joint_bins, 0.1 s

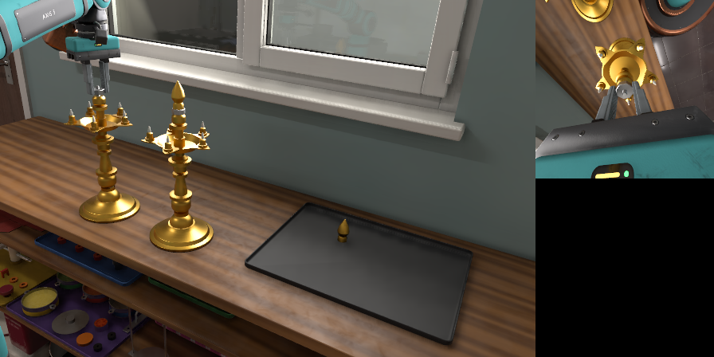R joints 4 -9 88 0 101 -58, 545 -34 337, 0 0 -100, -81 59 0, 27. Base. Camera -474 -572 622, 90 9 -42, 13 -99 6

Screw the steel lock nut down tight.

128 128 128 128 128 168 2 128 128 128
